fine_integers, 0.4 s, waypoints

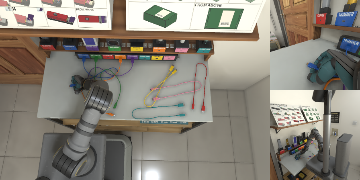R 454 117 -1, -24 61 -76, 93 37 0, 6, tips 15 26 91, 15 52 91, 5 36 62. Base. Camera 85 -249 1145, 29 1 -96, 2 -100 0
45430,11706,-124,-14115,-20679,-5197,556,1541,2575,9097,1491,5156,9143,543,3625,6221,0,0,0

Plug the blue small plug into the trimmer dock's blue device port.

45426,11606,-246,-14167,-20718,-5122,98,1498,3012,8849,1613,4552,8961,544,3625,6121,1,2,0
